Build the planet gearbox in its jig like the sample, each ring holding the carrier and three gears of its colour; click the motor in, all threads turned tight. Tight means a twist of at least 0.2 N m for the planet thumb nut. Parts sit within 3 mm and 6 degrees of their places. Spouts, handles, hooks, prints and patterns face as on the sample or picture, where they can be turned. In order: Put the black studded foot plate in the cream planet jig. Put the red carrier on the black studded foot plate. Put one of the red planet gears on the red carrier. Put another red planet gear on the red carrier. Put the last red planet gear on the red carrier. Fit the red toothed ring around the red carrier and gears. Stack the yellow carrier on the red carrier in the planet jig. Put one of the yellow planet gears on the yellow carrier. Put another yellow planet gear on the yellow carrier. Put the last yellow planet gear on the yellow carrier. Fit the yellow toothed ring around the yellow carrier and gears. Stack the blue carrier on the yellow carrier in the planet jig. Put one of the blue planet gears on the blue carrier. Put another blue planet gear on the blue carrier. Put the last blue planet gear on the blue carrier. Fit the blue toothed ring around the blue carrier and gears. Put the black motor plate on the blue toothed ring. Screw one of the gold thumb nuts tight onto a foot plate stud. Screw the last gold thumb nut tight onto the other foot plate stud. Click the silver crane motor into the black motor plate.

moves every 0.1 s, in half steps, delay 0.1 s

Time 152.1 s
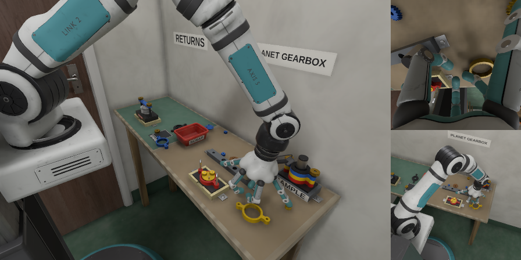C530 R535616364480598507440493420026t500479632i614462628m512517633r488517633l389464631e482476358

R492498493
Ri500501499
R496496499i499500500
R496490501i501499498
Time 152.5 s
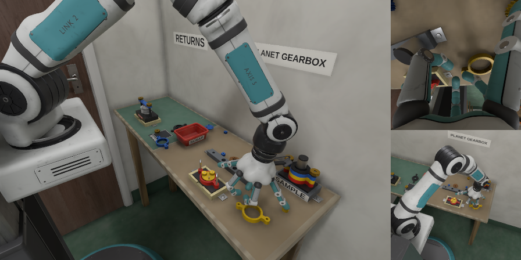C530 R533615363480598507440493420026t500479632i613464629m512517633r488517633l389464631e481475358

R497486501i502499498
R498488499i504499496
hold
Ri503499497
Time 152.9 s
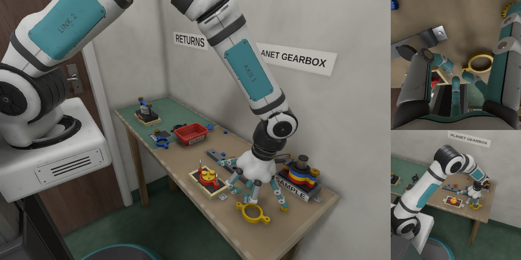C530 R533613363480598507440493420026t500479632i611464631m512517633r488517633l389464631e480474358

hold
R500496500
R500488500
R501478498500502500500i502499498
R510464495497506497500
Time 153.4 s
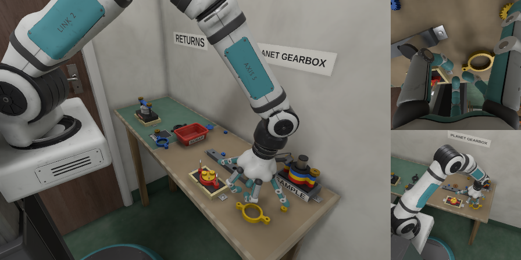C530 R533612363479598507440493420026t500479632i612464630m512517633r488517633l389464631e480473358

R524454491496514494500
R545460485493522489500i500500499
R560480477491528489500
R574498473490532486500
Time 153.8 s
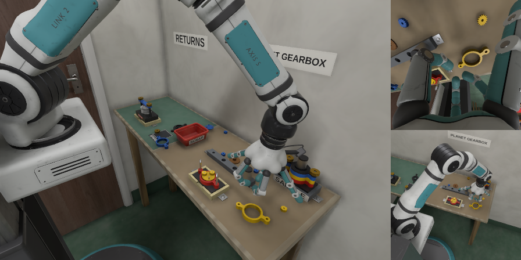C530 R540604360486599505430493429026t500479632i612464630m512517633r488517633l389464631e477470357

R579514471490534484500i503499497
R569532474492532485500i504499496
R555546480495528488500
R536542486497520491500i504499496
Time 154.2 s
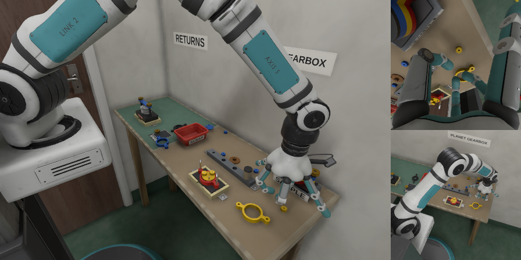C530 R556609355496600501415497448026t500479632i610464632m512517633r488517633l389464631e482477355

R520528492498512493500
hold
R500502500
hold
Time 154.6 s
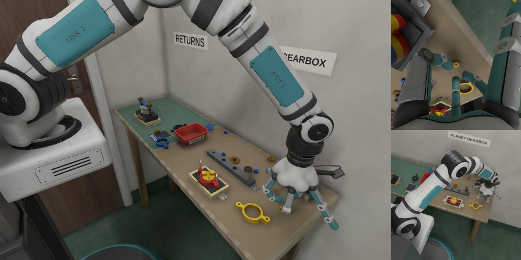C530 R560614353499600500411500455026t500479632i611464631m512517633r488517633l389464631e486482355

hold
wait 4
R498500499
R496506501
R496514501
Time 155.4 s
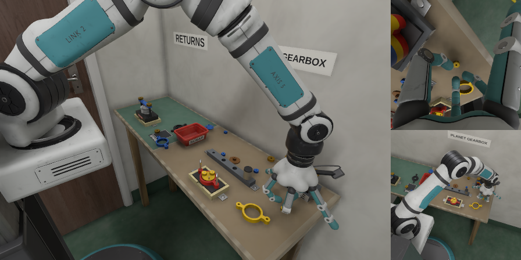C530 R561615353500600500411500455026t500479632i611464631m512517633r488517633l389464631e486482355

R496524501
R496530499
R496526499498500499500
R496516499t500502500i501499498m499498500r501499500
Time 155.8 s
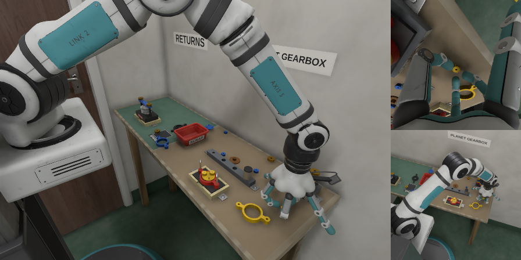C530 R560621353499600500411500455026t500479632i611464631m512517633r488517633l389464631e488485355

R497508501t500505500m497495500r503496500
R497506501
Rt500505500m497495500r503496500
Rt500505500m497495500r503496500
